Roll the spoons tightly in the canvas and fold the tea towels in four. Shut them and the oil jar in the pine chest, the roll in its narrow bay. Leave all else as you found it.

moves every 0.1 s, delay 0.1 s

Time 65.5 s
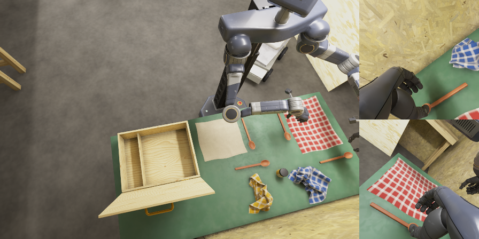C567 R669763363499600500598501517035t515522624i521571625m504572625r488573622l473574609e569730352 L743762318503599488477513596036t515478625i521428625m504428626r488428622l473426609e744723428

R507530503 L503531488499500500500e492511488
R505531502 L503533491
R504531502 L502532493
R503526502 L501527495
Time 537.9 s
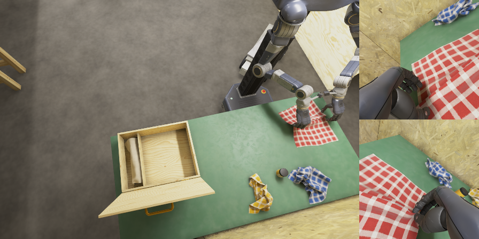C567 R691786361509600500524498403000t515547622i523557625m504555625r488550622l473552609e636760447 L741791378493600494468503595045t515483624i521423625m504423625r487422622l472421610e792738463

L500507501l500498500
L500508501
L500508501e499500499
L499508501e499500499
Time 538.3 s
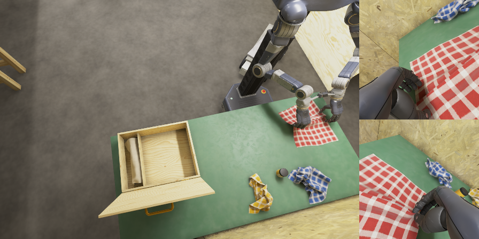C567 R691786361509600500524498403000t515547622i523557625m504555625r488550622l473552609e636760447 L741794378493600494467503594053t515487624i521419625m504419625r487419622l472416609e791739464

L499507501e499501500
hold
hold
hold
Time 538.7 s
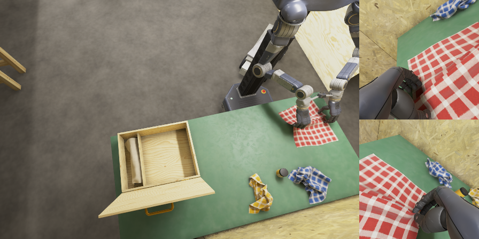C567 R691786361509600500524498403000t515547622i523557625m504555625r488550622l473552609e636760447 L741797378493600494468503595053t515487624i521419625m504419625r487419622l472416609e790740464

L500500501
L500501501
hold
L499500501
L499501501
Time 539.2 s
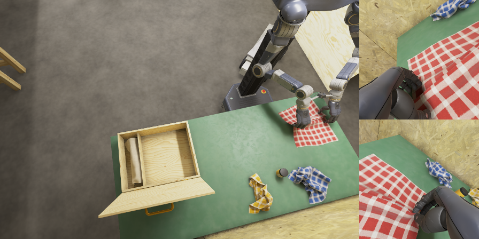C567 R691786361509600500524498403000t515547622i523557625m504555625r488550622l473552609e636760447 L741797378493600494467503594053t515487624i521419625m504419625r487419622l472416609e790740464

hold
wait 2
Lt500499500r500503500l500503500
L500501500t501491500i500505500m500503500r500506500l500506500
Lt501482498i499509499m500505499l500506500
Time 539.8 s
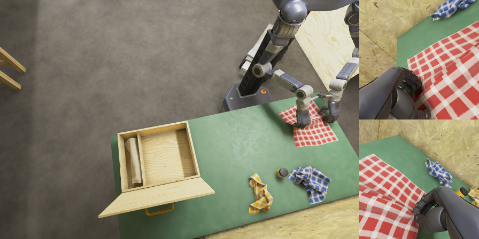C567 R691786361509600500524498403000t515547622i523557625m504555625r488550622l473552609e636760447 L741798378493600494468503595052t515486624i521420625m504419625r487421622l472419609e790740464

Lt502476496i499512499m500507499r500504500
Li500510499m500507499r500505500l500505500
L499501501t500493499m500506500r500507500l500507500
Lt499502501m500505500r500508500l500508500
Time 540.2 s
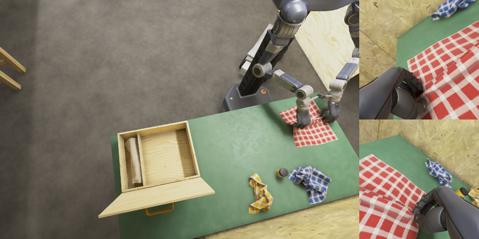C567 R691786361509600500524498403000t515547622i523557625m504555625r488550622l473552609e636760447 L741798377493600494468503595020t517464621i521432624m504427624r487427622l472425609e790740464

L499501502t499505502r500506500l500506500
Lt499505502m500503501r500505500l500504500
L500502501t499505502i500499501
Ll501502500
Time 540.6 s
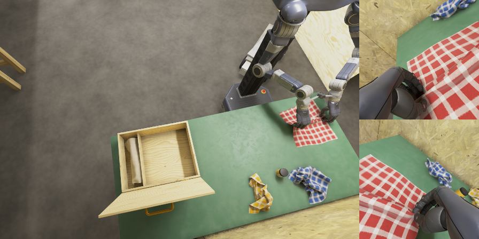C567 R691786361509600500524498403000t515547622i523557625m504555625r488550622l473552609e636760447 L741798377493600493467504594021t516468623i521433624m504431625r487435622l472432609e790740464

Lr500502500l501502500
Li500501500m500501500l500502500
L499502502t499506501i500499500m500499500r500498500l500499500
Lt499510501i500495500m500496500r500492500l500492500
Lt499513501i500492500m500494500r500489500l500489500
Lt500513501m500494500r500491500l500491500
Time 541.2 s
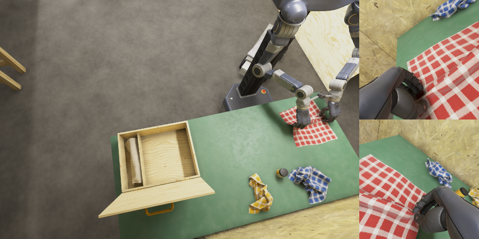C567 R691786361509600500524498403000t515547622i523557625m504555625r488550622l473552609e636760447 L741798377493600494467504594026t515470623i521430625m504430625r487432622l472430609e790740464

Lt500513501m500495501l500495500
Lt500512501
Lt500511501m500500501
L500502502t499505501r500502500l500502500
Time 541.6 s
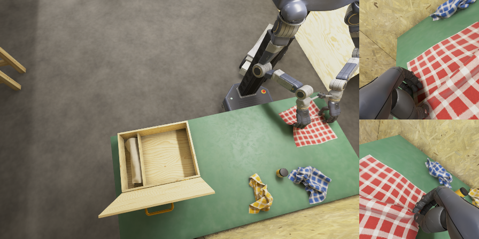C567 R691786361509600500524498403000t515547622i523557625m504555625r488550622l473552609e636760447 L741798377493600494467504594039t515479623i521425625m504425625r487425622l472423609e790740464

Lt500495500i500503500m500502500r500505500l500505500
Lt501485498i500507499m500503499
L500502501t501477495i499511498m500505498
Lt502476493i499512497m500507498r500502500l500503500
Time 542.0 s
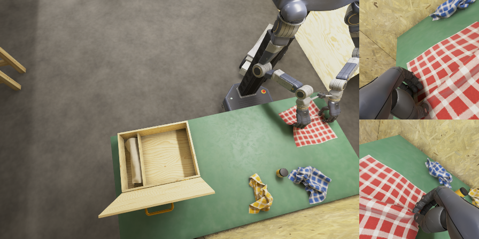C567 R691786361509600500524498403000t515547622i523557625m504555625r488550622l473552609e636760447 L741798378493600494468503595029t516472623i521430625m504427625r487429622l472427609e790740464

Lt501486496i500508498m500506499r500503500l500504500
Lt500499500i500502500m500504500r500505500l500505500
L499501502t499507504r500505500l500505500
Lt498509504i500498502m500500501r500504500
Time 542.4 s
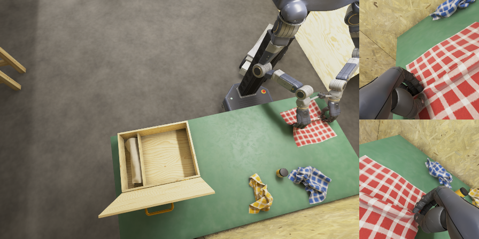C567 R691786361509600500524498403000t515547622i523557625m504555625r488550622l473552609e636760447 L741798377493600494467504594006t517456619i521438623m504434623r487433622l472432609e790740464

Lt499508503i500498501r500503500l500503500
L500502501t499506502i500498501
Lt499506502m500500501r500502500l500502500
Lt499506502
Lt499508502i500498500m500499501r500499500l500499500
Lt499511502i500497500m500497501r500495500l500495500
Lt499513502i501496500m500496501r500492500l500492500
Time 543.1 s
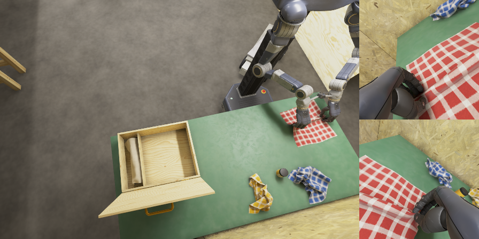C567 R691786361509600500524498403000t515547622i523557625m504555625r488550622l473552609e636760447 L741798377493600494467504594014t516463622i520434625m504435624r487437622l472435609e790740464

L499502501t499513503i500497501
Lt499513503i500498501m500496502
L500502502t499508502i500501501m500499501r500501500l500501500
Lt500507502m500501500
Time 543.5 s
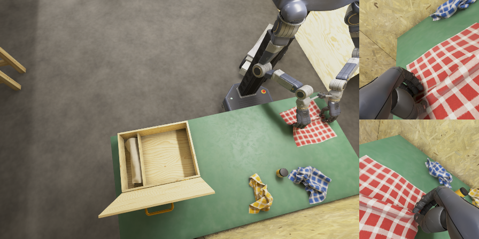C567 R691786361509600500524498403000t515547622i523557625m504555625r488550622l473552609e636760447 L741798377493600494467504594025t515470623i521431626m504431625r487430622l472428609e790740464

Lt500503501i500503500m500504500r500503500l501503500
Lt500494499i500505499m500503499r500506500l501506500
L500502502t501485495i500510497m500505498r500506500
L500502501t501482495i500510497m500505498l500505500
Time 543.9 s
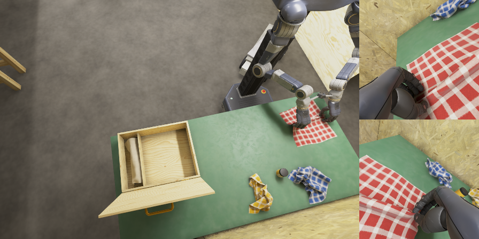C567 R691786361509600500524498403000t515547622i523557625m504555625r488550622l473552609e636760447 L741798378493600494468503595019t516468623i521435625m504434625r487435622l473433609e790740464

Lt501485495
Lt501489496i500506498m500503499r500502500l500502500
L499500501t500494498i500505499m500502500r500503500l500502500
L499501501t500498500i500503500m500501501l500502500
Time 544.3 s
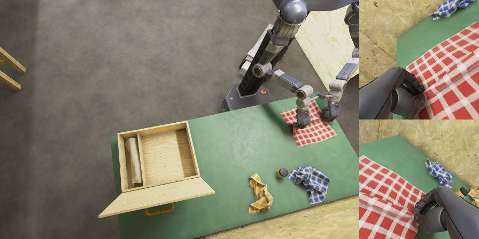C567 R691786361509600500524498403000t515547622i523557625m504555625r488550622l473552609e636760447 L741798377493600494467503594002t517456620i521441623m504438623r487439622l473437609e790740464

Lt499502501i499501500m500500501l500502500
L499502501t499503501r500502500l500502500
Lt499503501m500500501
Lt499505502i500500501r500501500l500500499
Lt499509503i501499501m500500502r500498500l500497500
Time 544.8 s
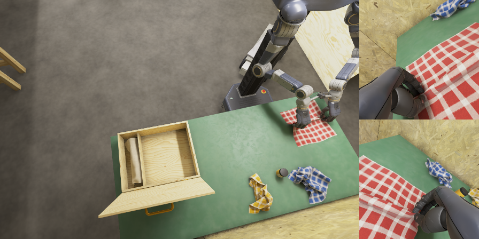C567 R691786361509600500524498403000t515547622i523557625m504555625r488550622l473552609e636760447 L741798377493600494467504594003t516458621i520441624m504440623r487442622l472440609e790740464

Lt500500501i500501500m500499501r500500499l500499500
Lt501489496i500507498m500502500r500501500l500501500
L500502502t502484494i500509497m500503499l500503500
Lt502483493i500509497m500504499
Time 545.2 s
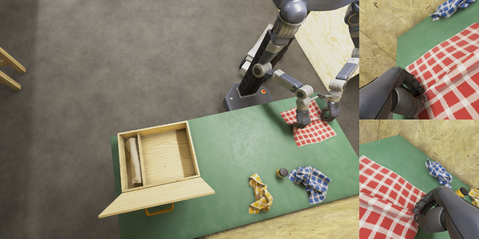C567 R691786361509600500524498403000t515547622i523557625m504555625r488550622l473552609e636760447 L741798377493600494468504594001t516457622i521442624m504441624r487442622l472440609e790740464

Lt503476488i499514494m500506498r500502500
Lt503475487i499515494m500507498l500501500
Ll500501500
Lt503475487i499516494r500502500l500502500
Lt503474486m500507497
Li499517493
L500501501i499518493l500501500
R500498501 L500496501
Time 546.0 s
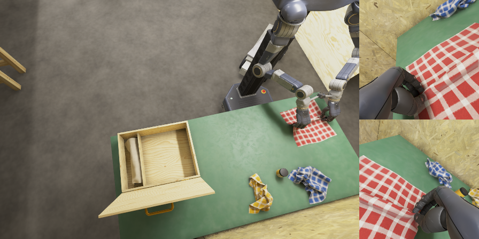C567 R691786361509600500524498403000t515547622i523557625m504555625r488550622l473552609e636760447 L741798377493600494468504595000t516456622i521441625m504442624r487444622l472443609e790740464

R500496501 L501489501500501500500
R500492502 L502480500500502500500r500501500
R499490503 L503473499500503500500m501507498
R499488503 L503471500e511487494
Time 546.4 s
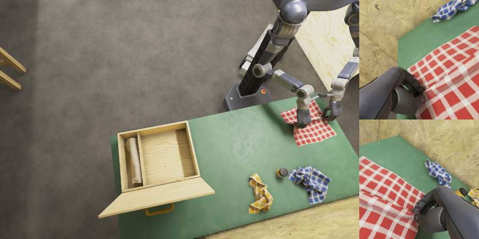C567 R691783362509600500524498403000t515547622i523557625m504555625r488550622l473552609e636759446 L742792377493600494469503595000t516456622i521441625m504442624r487445622l472444609e792738463

R499485502 L503471500500502500500
R499482502 L502471500501502500500t503473486m500508497r500501499l500501500
R499478501 L501471500
R499476502501500500500 L500471500501501500500i499518493
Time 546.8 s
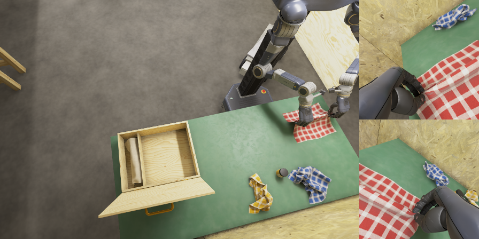C567 R691777362509600500524498403000t515547622i523557625m504555625r488550622l473552609e636759443 L743780377493600495472503596000t516456622i521441625m504443624r487446622l472444609e796733461

R500474502 L500471500501501501500t503473485i499519492r500501500e507486490
R500474502 L500471501501501501500
R499473502 L501471501501501500500t503472485
R499473502 L501471500
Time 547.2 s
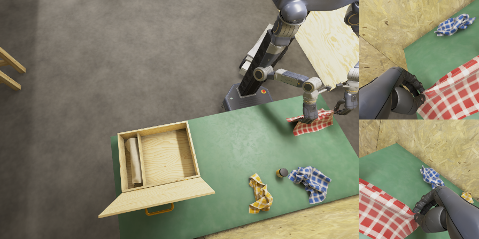C567 R691767363509600501524499403000t515547622i523557625m504555625r488550622l473552609e636758438 L743769377492600496473502596000t517456622i522441625m504443625r487446622l472445609e798728458

R499473501501500500500 L500471500501501500500l500501500
R499473501 L500472501m501509496r500501500e505485490
R499474502 L500473501e505484490
R500479502 L500477500500501500500
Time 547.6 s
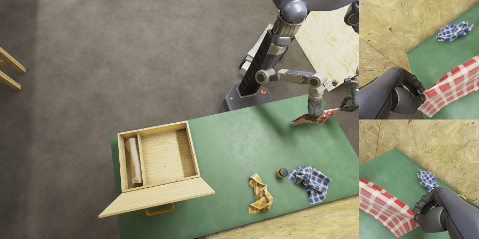C567 R691755363509600502524499403000t515547622i523557625m504555625r488550622l473552609e636754429 L744757377492600498474500597000t517456622i522441625m504442625r487446622l472445609e800723454

R500485502 L500483500i497520492m500509496
R499492501 L500491501
R499497501
hold
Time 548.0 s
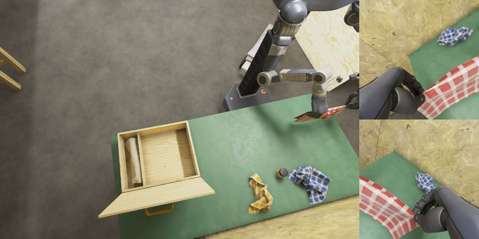C567 R691749363509600502524499403000t515547622i523557626m504555625r488550622l473552609e637752424 L744749376492600498475500597000t515456622i518441625m504443625r487447622l472446609e801719451

Lr501501500
hold
hold
hold
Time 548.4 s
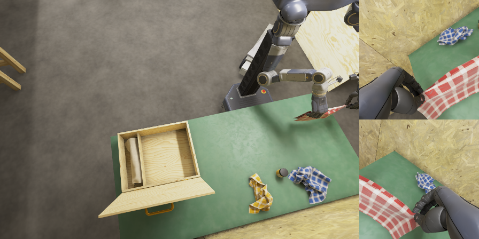C567 R691749363509600502524500403000t515547622i523557626m504555625r488550622l473552609e637752424 L744749376492600498475500597000t515456622i518441625m504443625r488447622l472446609e801719451

hold
hold
hold
hold
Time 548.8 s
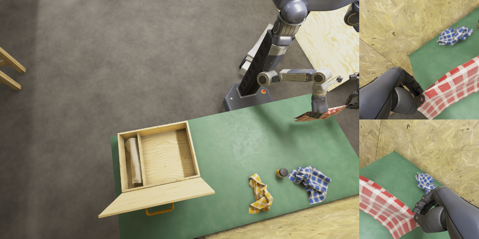C567 R691749363509600502524500403000t515547622i523557626m504555625r488550622l473552609e637752424 L744749376492600498475500597000t515456622i518441625m504443625r488448622l472446609e801719451

B500498500
B500493500
L499499501501500500500 B501485500
B501478501
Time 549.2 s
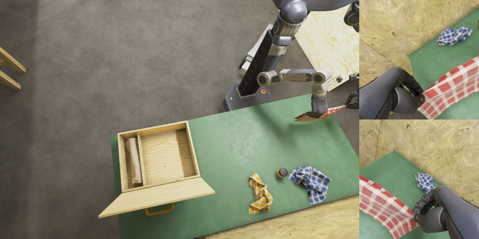C567 R690749363508600502524500403000t515547622i523557626m504555625r488550622l473552609e636752424 L743749376491600498475500597000t515456622i518441625m504443625r488448622l472446609e800719451

B501471501
B501464501
B501458500
B502453501
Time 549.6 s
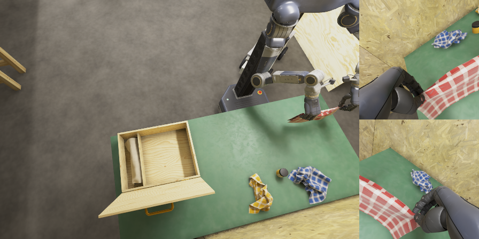C567 R679749360509600502524500403000t515547622i523557626m504555625r488550622l473552609e624752420 L732749373491600499475499597000t515456622i518441625m504443625r488448622l472446609e788719448

B502447501
B502442501
B502439501
B502436501
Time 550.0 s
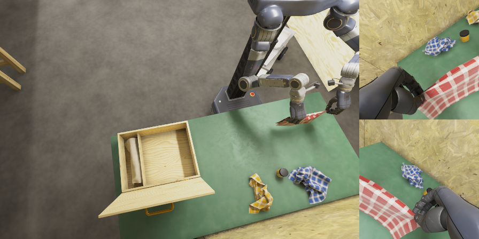C567 R654749353508600502525500403000t515547622i523557626m504555625r488550622l473552609e596752412 L707749366491600499475499597000t515456622i518441625m504443625r488448622l472446609e760719440

B502433501
R499499501 B503431502
B503430502
B503430501
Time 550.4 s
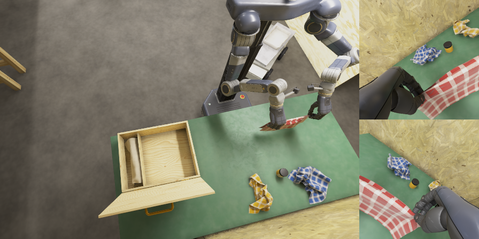C567 R626748345509600502525499403000t515547622i523557626m504555625r488550622l473552609e568752403 L679749358491600498474499597000t515456622i518441625m504443625r488448622l472446609e731719432

B502430501
B502432502
B502434502
B503436501
